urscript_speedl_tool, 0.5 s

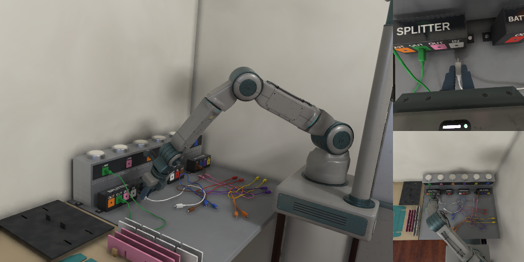R -159 531 1171, -43 86 28, 56 1 83, 12. Camera 573, 2 22 98, 100 -8 0

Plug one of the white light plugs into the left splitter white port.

speedl(in_tool([0.061, 0.001, 0.036, 0.00, 0.00, 0.00]), a=5)
rq_move(255)
